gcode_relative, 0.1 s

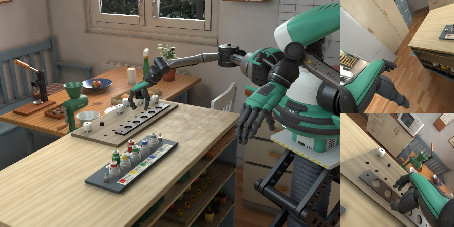R 390 -621 101, 0 0 -100, 61 -79 0, 40, tips 15 19 124, 24 74 125, 6 74 126, -10 40 66, -22 39 60. L 443 170 298, 0 0 -100, -100 0 0, 96, tips 15 12 123, 21 -106 124, 4 -106 125, -13 -107 122, -28 -104 102. Base. Camera 1123 884 747, -47 -80 -38, -86 52 -2

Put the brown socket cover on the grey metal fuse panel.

T1 G91 G1 X-10.9 Y-11.7 Z-2.8 A0.1 B-0.1 C-1.8 S39.6
